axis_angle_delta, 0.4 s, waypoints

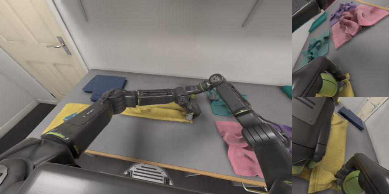R 564 -198 818, 1 1 -100, 18 98 1, 0, tips 15 34 124, 22 48 125, 3 48 126, -12 47 122, -28 49 109. L 426 -208 819, 0 -1 -100, -18 98 -1, 1, tips 15 -38 124, 22 -54 126, 5 -53 126, -13 -48 122, -28 -49 109. Base. Head 9 49. Camera 99 10 1347, 65 10 -75, 15 -99 0

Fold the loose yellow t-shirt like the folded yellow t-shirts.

right position: 0.0 0.3 1.2; rotation: 0.50 0.81 -0.31 0.6; thumb: 0.7 4.6 -2.6; index: -0.4 -2.6 -1.4; middle: 0.2 -1.3 -0.8; ring: 0.0 0.1 0.0; little: 0.0 0.0 0.0
left position: 0.0 0.3 1.2; rotation: 0.74 0.67 -0.06 0.4; gripper: 0.0; thumb: 0.6 -4.4 -2.7; index: -0.3 2.7 -1.4; middle: 0.0 1.3 -0.8; ring: 0.0 0.1 0.0; little: 0.0 -0.1 0.0
base: 0.0 0.0 0.0
head: 0.1 -0.1
